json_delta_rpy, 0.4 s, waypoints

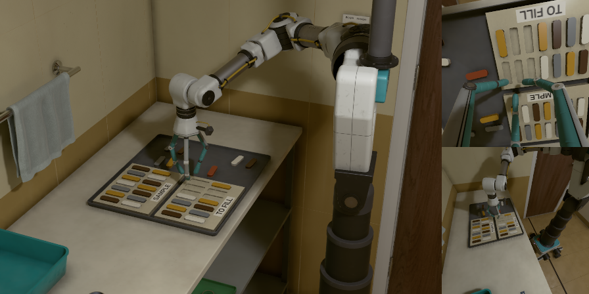R 530 -245 53, 0 0 -100, 72 70 0, 35, tips 0 -24 200, 21 12 200, -21 12 200. Base. Camera -88 1541 1188, 24 -84 -48, -96 -27 -1

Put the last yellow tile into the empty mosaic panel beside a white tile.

{"arm": {"position": {"x": 73.9, "y": -81.4, "z": 0.1}, "rotation": {"roll": 0.0, "pitch": -0.1, "yaw": -30.6}, "thumb": {"thumb_x": 0.0, "thumb_y": 0.1, "thumb_z": 0.0}, "index": {"index_x": -0.5, "index_y": -0.4, "index_z": -0.5}, "middle": {"middle_x": 0.4, "middle_y": -0.1, "middle_z": -0.4}}, "base": {"forward": 0.1, "left": 0.1, "turn_left": 0.0}}
